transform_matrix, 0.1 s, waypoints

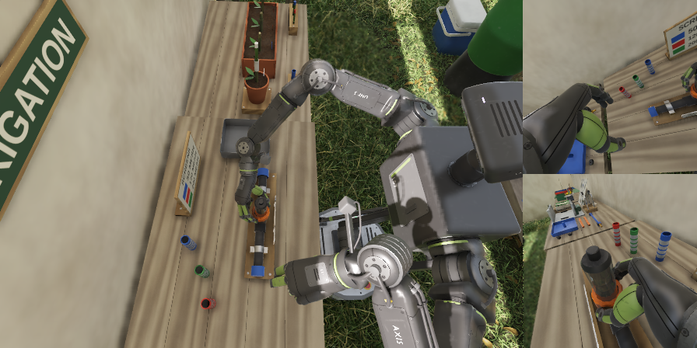R 498 -4 112, -52 47 -71, 68 74 -1, 53, tips 15 12 124, 24 80 125, 6 81 126, -10 43 56, -22 42 51. L 418 219 364, 0 0 -100, -99 -17 0, 68, tips 15 -6 125, 24 -88 126, 7 -88 125, -10 -40 66, -22 -39 59. Base. Camera 504 276 983, -1 -44 -90, -100 1 1
right matrix: -0.521 0.676 -0.521 0.498 0.483 0.737 0.473 -0.004 0.703 -0.005 -0.711 0.112; gripper: 0.053; thumb: 0.015 0.012 0.124; index: 0.024 0.080 0.125; middle: 0.006 0.081 0.126; ring: -0.010 0.043 0.056; little: -0.022 0.042 0.051
left matrix: 0.169 -0.986 0.003 0.418 -0.986 -0.169 0.002 0.219 -0.001 -0.003 -1.000 0.364; gripper: 0.068; thumb: 0.015 -0.006 0.125; index: 0.024 -0.088 0.126; middle: 0.007 -0.088 0.125; ring: -0.010 -0.040 0.066; little: -0.022 -0.039 0.059
base: 0.000 0.000 0.000

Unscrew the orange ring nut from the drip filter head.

right matrix: -0.517 0.685 -0.513 0.498 0.488 0.728 0.481 -0.005 0.704 -0.001 -0.711 0.112; gripper: 0.069; thumb: 0.015 0.002 0.124; index: 0.024 0.090 0.125; middle: 0.006 0.091 0.125; ring: -0.010 0.041 0.057; little: -0.021 0.040 0.052
left matrix: 0.163 -0.987 0.004 0.418 -0.987 -0.163 -0.003 0.218 0.004 -0.003 -1.000 0.363; gripper: 0.067; thumb: 0.015 -0.005 0.125; index: 0.024 -0.089 0.126; ring: -0.010 -0.040 0.067; little: -0.021 -0.040 0.059
base: 0.000 0.001 0.000
